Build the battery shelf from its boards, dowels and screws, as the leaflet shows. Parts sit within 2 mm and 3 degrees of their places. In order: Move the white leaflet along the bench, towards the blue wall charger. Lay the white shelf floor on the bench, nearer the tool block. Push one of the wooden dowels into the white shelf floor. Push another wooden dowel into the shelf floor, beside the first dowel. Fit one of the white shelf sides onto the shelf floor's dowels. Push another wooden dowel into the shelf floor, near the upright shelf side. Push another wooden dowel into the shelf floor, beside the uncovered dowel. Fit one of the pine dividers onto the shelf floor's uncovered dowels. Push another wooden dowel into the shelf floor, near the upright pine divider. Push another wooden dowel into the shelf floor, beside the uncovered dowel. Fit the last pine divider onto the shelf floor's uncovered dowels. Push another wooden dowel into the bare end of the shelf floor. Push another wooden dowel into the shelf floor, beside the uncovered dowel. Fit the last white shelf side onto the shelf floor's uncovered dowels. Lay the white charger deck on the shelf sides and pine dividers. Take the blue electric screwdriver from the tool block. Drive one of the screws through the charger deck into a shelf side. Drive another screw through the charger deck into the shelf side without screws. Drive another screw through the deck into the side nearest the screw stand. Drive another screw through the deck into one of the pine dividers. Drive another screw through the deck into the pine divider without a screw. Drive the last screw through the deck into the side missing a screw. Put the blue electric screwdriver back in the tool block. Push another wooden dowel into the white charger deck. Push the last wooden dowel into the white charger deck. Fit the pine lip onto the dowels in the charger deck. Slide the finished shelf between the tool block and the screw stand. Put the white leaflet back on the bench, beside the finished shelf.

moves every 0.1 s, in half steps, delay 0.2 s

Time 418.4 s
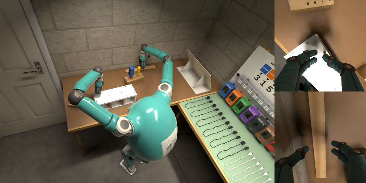C550 R550791587500600500532500405060t500461645i512537647m488538647e600723533 L455769469500600502526498597012t500514644i512485646m488485647e435699398

Lt500505503
hold
Lt500506504
L498518494t500507504
L498500494
L492482494t500507504e507486499
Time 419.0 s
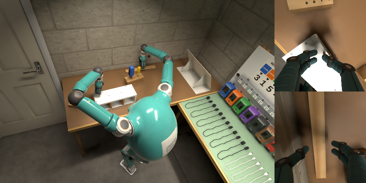C550 R550791587500600500532500405060t500461645i512537647m488538647e600723533 L455770469500600503526498597012t500514644i512485646m488485647e435700397

Re497492500 L464478494496500501500t500506503
L431486490497498503500t500499500
L408500486497496503500t500497498
L399516485497496503500t500496498
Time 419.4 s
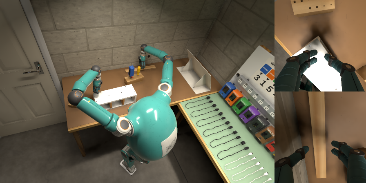C550 R550791587500600500532500405060t500461645i512537647m488538647e600722533 L447766468499600500525500597018t500520648i512485646m488485647e435698395

L399524485497496503500
L403532484497496503500t500499499
L408538486498496504500
L409544488
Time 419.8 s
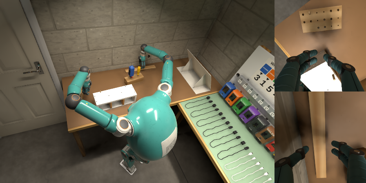C550 R550791587500600500532500405060t500461645i512537647m488538647e600722533 L426771464498600497522503597015t500517646i512485646m488485647e431704392

L409548488500496503500
L410550486498496504500
L416550487498496504500
L429550489497496503500
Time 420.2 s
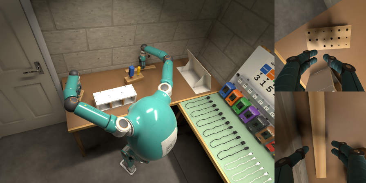C550 R550791587500600500532500405060t500461645i512537647m488538647e600722533 L406781461496600496519504598014t500516645i512485646m488485647e428712392

L456546495
L483538499
L497520500
Le501494502
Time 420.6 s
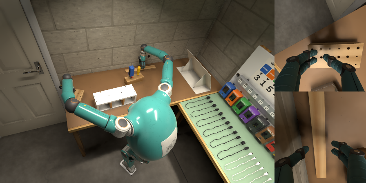C550 R550791587500600500532500405060t500461645i512537647m488538647e600722533 L396790460496600495518506598014t500516645i512485646m488485647e428718395

hold
hold
hold
hold
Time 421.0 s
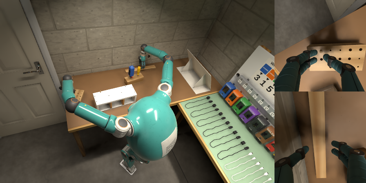C550 R550791587500600500532500405060t500461645i512537647m488538647e600722533 L396791460495600495518506598014t500516645i512485646m488485647e428718396

hold
L500508500
L498516501
L497520503
L498516501
L500510500
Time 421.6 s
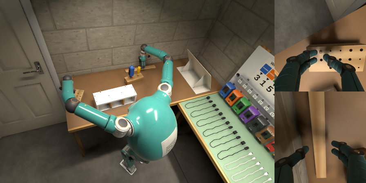C550 R550791587500600500532500405060t500461645i512537647m488538647e600722533 L396793460495600495518506598014t500516645i512485646m488485647e427719396

hold
hold
Lt500496500i500504500m500505500
Lt500495500i500505500m500506500
hold
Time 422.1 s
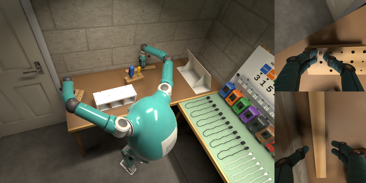C550 R550791587500600500532500405060t500461645i512537647m488538647e600722533 L396795460495600495518506598014t500516645i512485646m488485647e427720396

Lt500495500i500505500m500506499
Lt500495500i500505500m500506499
Lt500495500i500505500m500506500
Lt500499500i500501500m500501500
